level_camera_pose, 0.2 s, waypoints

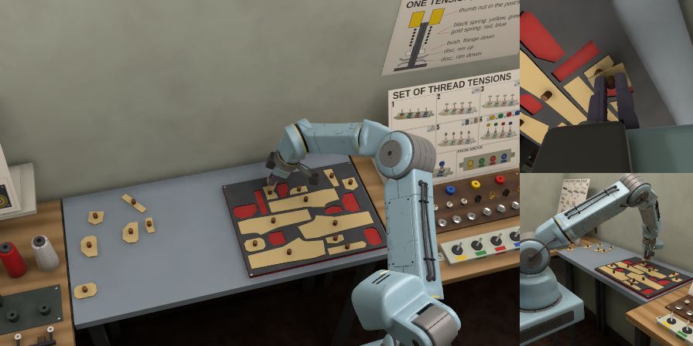R 100 1286 1014, -30 95 5, 13 -1 99, 10. Base. Camera 1343, 4 78 63, 100 -5 0
R525821503470595505513499599010 B500500500

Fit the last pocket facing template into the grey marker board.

R533824503469595500498500600000
